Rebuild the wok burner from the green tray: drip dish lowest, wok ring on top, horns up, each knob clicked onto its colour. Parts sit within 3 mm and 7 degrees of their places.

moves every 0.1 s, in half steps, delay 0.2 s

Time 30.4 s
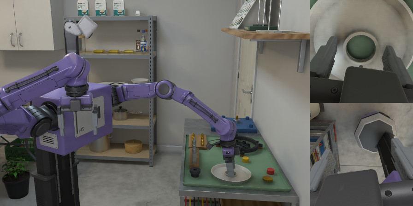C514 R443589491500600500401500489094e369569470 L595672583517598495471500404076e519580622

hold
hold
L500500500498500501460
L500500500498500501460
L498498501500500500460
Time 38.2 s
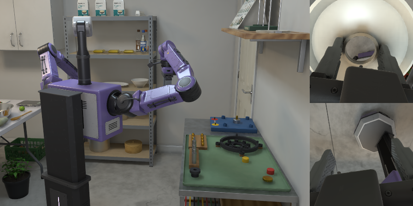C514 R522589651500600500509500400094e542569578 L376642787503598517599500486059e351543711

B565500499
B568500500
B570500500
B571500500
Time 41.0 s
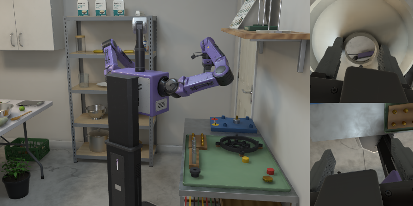C514 R587589734500600500494500400094e595569658 L463643890505598517596500472059e426543819

L502498499 B500500434
R500500497 B500500430
L502496499 B500500427
B500500424
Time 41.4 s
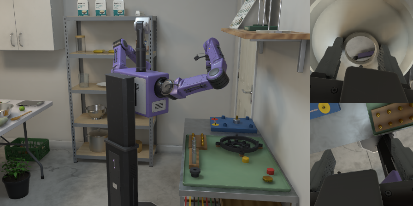C514 R589589713500600500476500403094e583569637 L495643890508598515589500455059e446543826

B500500421
B500500418
B500500416
B500500415
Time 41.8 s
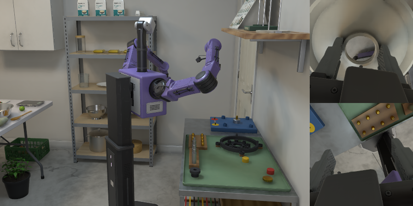C514 R585589687500600500454500411094e563570615 L534642881511598513577500436059e472543830

B500500415
B500500415
L499498498 B500500416
B500500417
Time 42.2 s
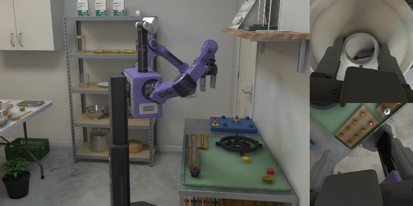C514 R575589660500600500433500425094e534570596 L574642860514598510558500418059e501543827

B500500419
B500500421
B500500424
B500500428
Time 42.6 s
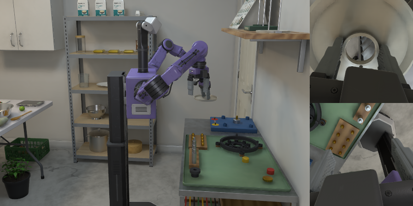C514 R558589637500600500417500444094e503570585 L608642831516598506536500407059e529543817

B500500432
B500500436
L498498501 B500500440
B500500446
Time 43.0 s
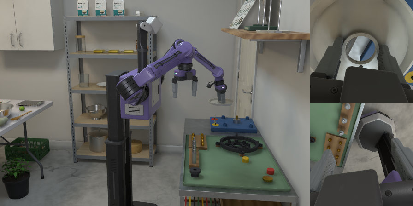C514 R539589621500600500407500464094e474570582 L630642799517598502514500401059e550543802

B500500452
L500498503 B500500458
L500498503 B500500463
R501500502 B500500470
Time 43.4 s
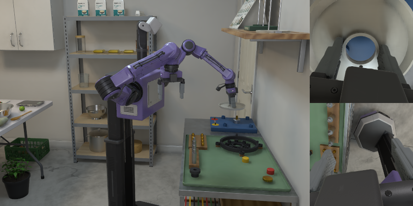C514 R522589611500600500402500480094e451570584 L642642772518598499497500400059e563543789

L498498501 B500500477
B500500484
R501498502 L498498504 B500500490
hold
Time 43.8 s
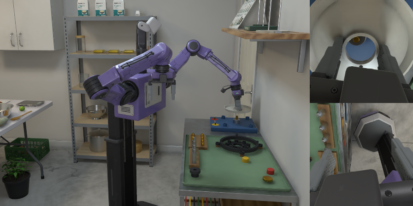C514 R513589607500600500401500489094e439569586 L646642756517598498488500401059e570543780

hold
hold
hold
hold
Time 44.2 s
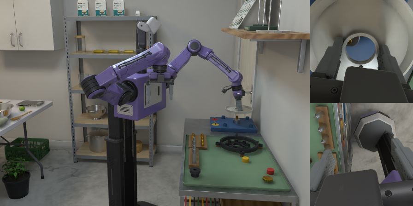C514 R511589607500600500400500491094e437569587 L647642754517598497486500401059e571543779

L497506507
L498516514
L497530524500498500500
L496536529500496500500
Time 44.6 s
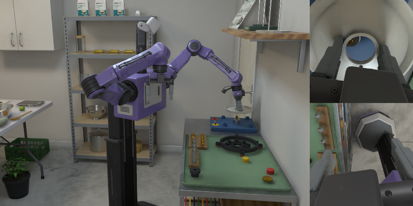C514 R511589607500600500400500491094e437569587 L647643754517598497486500401059e571543779

L497534527
L497524517
L499512508
hold
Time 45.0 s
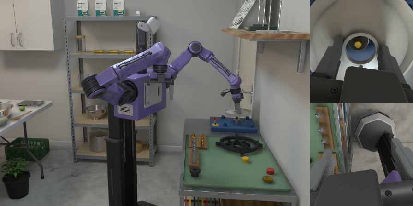C514 R511589607500600500400500491094e437569587 L646649759517598497488500401059e572545780

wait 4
L499496498
hold
hold
hold
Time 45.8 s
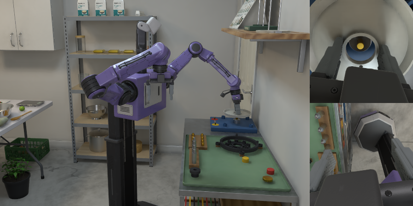C514 R511589607500600500400500491094e437569587 L646651760517598498488500401059e573546781

L498512501501500502500
L497528502
L497540502500500503500
L498544501
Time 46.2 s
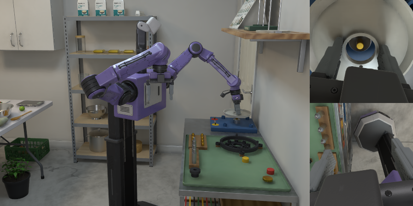C514 R511589607500600500400500491094e437569587 L646652760517599498488500401059e573546781

L500538500
L499530498
L497522500
L497520500
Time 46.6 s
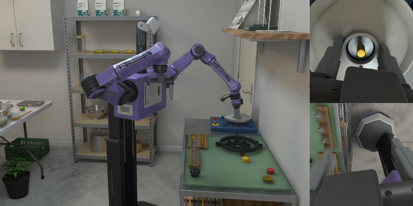C514 R511589607500600500400500491094e437569587 L646659760516599498488500401059e576549780

L498520501
L500520500
L500516500
L500512500
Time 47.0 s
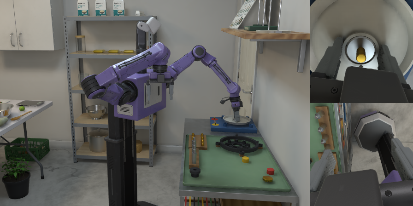C514 R511589607500600500400500491094e437569587 L646663760516599498488500401059e578551779

L500506500
hold
hold
hold
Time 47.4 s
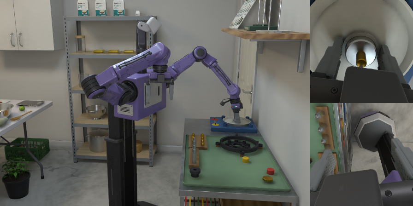C514 R511589607500600500400500491094e437569587 L646666760516599498488500401059e579553778

hold
L497500500500500500513
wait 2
L500500500
L500498500
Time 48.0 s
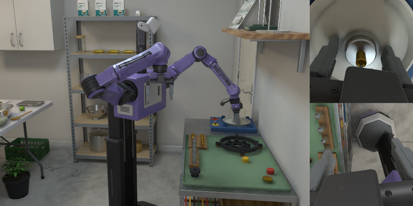C514 R511589607500600500400500491094e437569587 L646666760516599498488500401072e579553778

L500486500
L499472498e489488508
L496450488e481476504
L493436473501500502500e477468494
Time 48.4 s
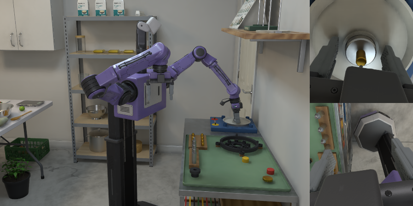C514 R511589607500600500400500491094e437569587 L646665760516599498488500401072e579552778

L486430442501500504500e477462474
L480436412502500506500e483464455
L475462388502500506500
L472488376500500507500
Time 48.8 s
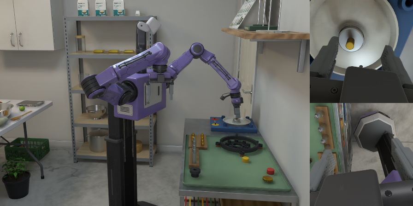C514 R511589607500600500400500491094e437569587 L644654753515599498488500401072e575547778

L468508371500498507500
L468516371500498507500
L467518369500500507500
L469518368500500507500
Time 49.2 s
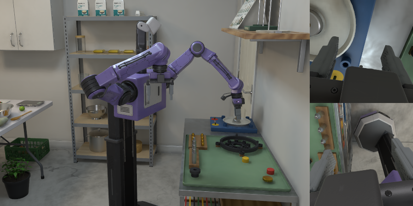C514 R511589607500600500400500491094e437569587 L639651731511599499489500401072e575544765

L469518368500500507500e513524420
L470518370500500507500
L470518370500500507500
L470518370500500507500
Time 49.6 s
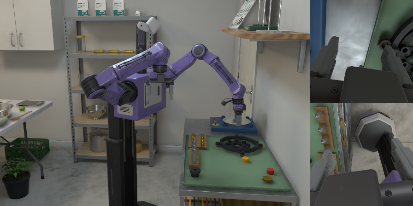C514 R511589607500600500400500491094e437569587 L633654707506600500489501401072e577546748

L469518373499500506500
L470522377499500506500
L474528394
L480532416498500504500
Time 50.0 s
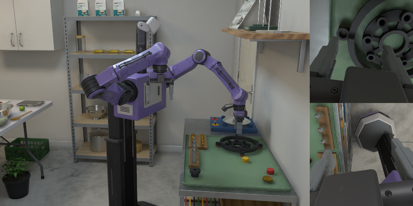C514 R511589607500600500400500491094e437569587 L628658684502600501489501401072e578553733

L487528443
L491522467
L496512483
hold
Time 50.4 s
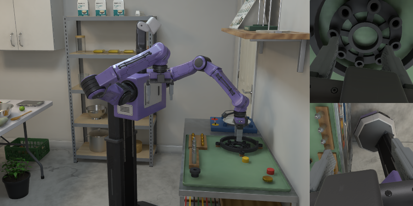C514 R511589607500600500400500491094e437569587 L624663670500600501489500401072e577562723

hold
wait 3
L501500502
hold
L501500502
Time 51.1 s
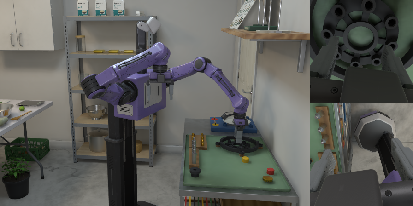C514 R511589607500600500400500491094e437569587 L624664668500600500489500401072e577563721

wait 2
L500520503
L500538503500502500500
L500540503
L502530499500502500500
L500520500
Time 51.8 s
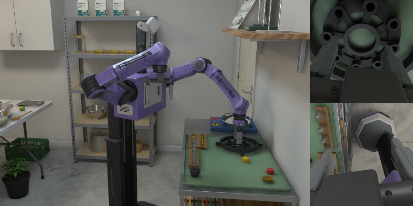C514 R511589607500600500400500491094e437569587 L624667669500600500489500401072e578565721

L500516500
L500512500
hold
hold
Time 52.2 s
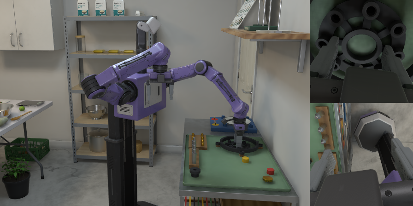C514 R511589607500600500400500491094e437569587 L624672669500600500488500401072e578568720

hold
L498498501500500500460
L498498501500500500460
L500500500500500500460
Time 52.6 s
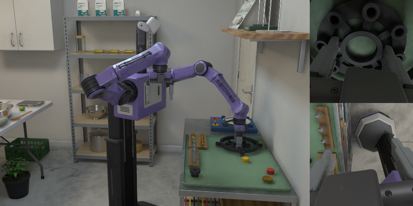C514 R511589607500600500400500491094e437569587 L624673669500600500488500401072e579569720

L500500500500500500490
L500492500500500500490
L500480500500500500490
L500456503e498474514
L502430506e493456525
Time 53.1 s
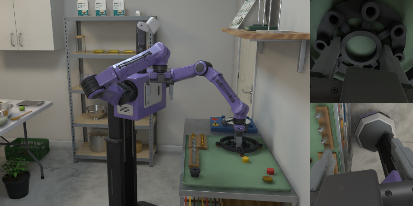C514 R511589607500600500400500491094e437569587 L624673669500600500488500401066e579569720

L506414533
L515418570
L522436604
L527458623
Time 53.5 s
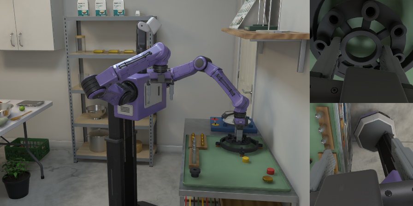C514 R511589607500600500400500491094e437569587 L625662672500600500488500401066e578562723

L529470631500502500500
L529474631
L527474633e504472590
L527474633e503478591
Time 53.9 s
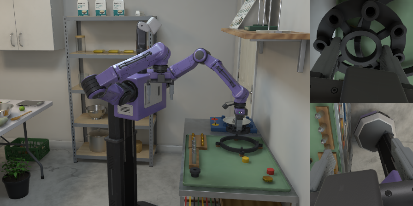C514 R511589607500600500400500491094e437569587 L630655693500600500487500401066e578552737

L527474633e500484590
L527476633
L527476633502502499500
L527478633
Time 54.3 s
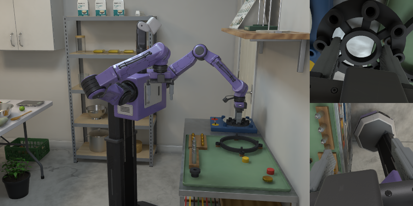C514 R511589607500600500400500491094e437569587 L635651717500600500487500401066e579547753

L527482630
L526492628
L527500618e499520569
L522506602
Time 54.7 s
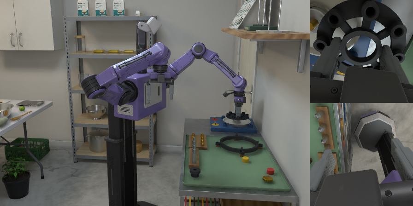C514 R511589607500600500400500491094e437569587 L640649740500600500486500401066e577546768

L515506577500500500500
L510504552
L503500529
L501496512
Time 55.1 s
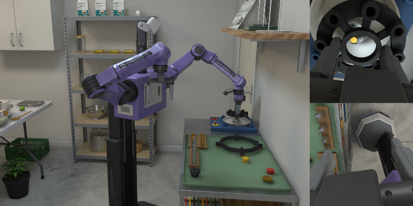C514 R511589607500600500400500491094e437569587 L644651758500600500486500401066e577550779

hold
hold
hold
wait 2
L496490498
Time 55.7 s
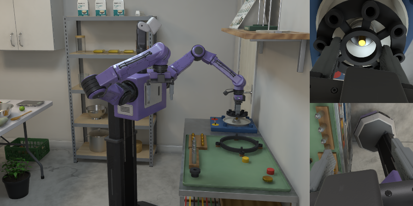C514 R511589607500600500400500491094e437569587 L645651760500600500486500401066e577551781

hold
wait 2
L499506498
L500522497501500502500
L499536498
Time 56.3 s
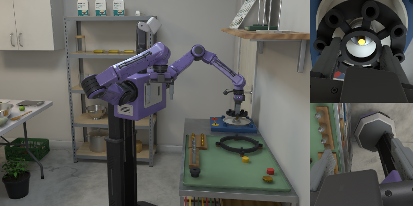C514 R511589607500600500400500491094e437569587 L645651760500600500486500401066e577551781

L499538498
L499530498
L497520500
L497514500
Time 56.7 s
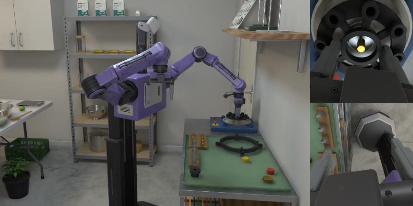C514 R511589607500600500400500491094e437569587 L645657760499600501486501401066e580554779

L497512500
L499508498
L499504498
hold
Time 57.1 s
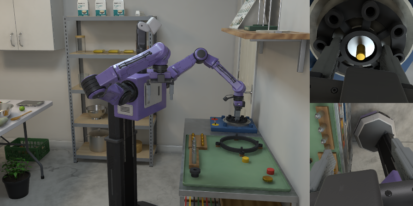C514 R511589607500600500400500491094e437569587 L645662760499600501486500401066e581556778

hold
hold
hold
L497500500500500500510
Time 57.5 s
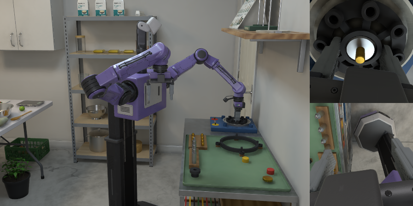C514 R511589607500600500400500491094e437569587 L645663760499600500486500401066e582557778

L497500500500500500506
hold
hold
L501500502
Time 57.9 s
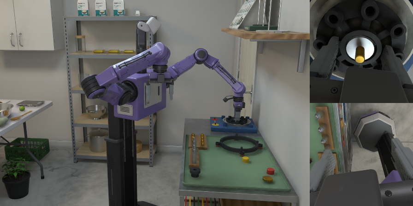C514 R511589607500600500400500491094e437569587 L645663759499600500486500401072e582557778

L501494502
L498486501
L497478500
L497472500
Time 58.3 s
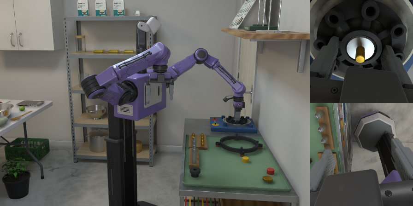C514 R511589607500600500400500491094e437569587 L645663760499600500486500401072e582557778

L490462492500502500500
L476456483500504500460
L453452464500506500460e465454505
L430456449500508500464
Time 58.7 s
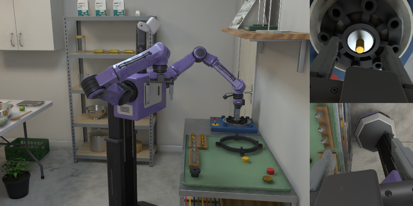C514 R511589607500600500400500491094e437569587 L644657759499600500485500401072e580554779

L411472436500510500500
L402488430500510500500
L397500426500512500500
L397506426498512501500
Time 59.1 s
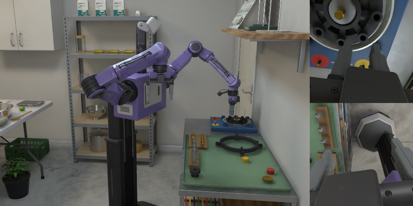C514 R511589607500600500400500491094e437569587 L631651750500600500480500402031e573544778

L397508426498512501500e471468466
L397508426500514503500e475472464
L397508426501514502500e476474458
L398508425500514500500
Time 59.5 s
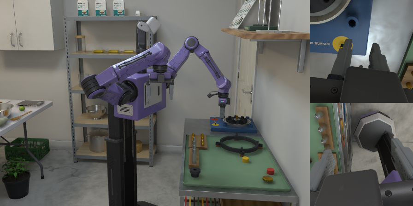C514 R511589607500600500400500491094e437569587 L613651737500600500473500404031e566537772

L398512425498514501500
L398514425498514501500
L397518426498512501500
L397522426498512501500
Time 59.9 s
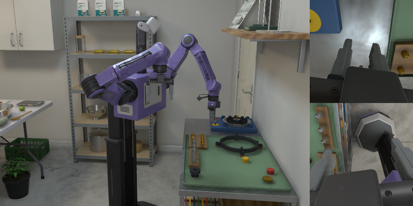C514 R511589607500600500400500491094e437569587 L594653723500600501465501406031e562532763

L401526428498510501500
L407526431498510501500
L419526440498508501500
L434522451498506501500
